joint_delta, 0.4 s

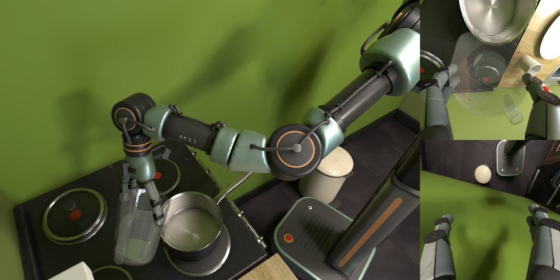R joints 19 147 126 -32 79 109, 315 -324 1455, 0 0 -100, 0 100 0, 126, tips 0 -75 146, 12 74 147, -12 74 147. L joints 16 64 68 39 -102 -30, 377 727 1135, -22 30 -93, -96 8 26, 112, tips 0 67 146, 12 -63 147, -12 -62 147. Torso joints 913. Camera 24 893 1763, 44 -51 -74, -76 -65 0

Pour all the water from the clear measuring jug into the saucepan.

R501497500498501501500 L426529532504505360485t500481504i500525502m500523502
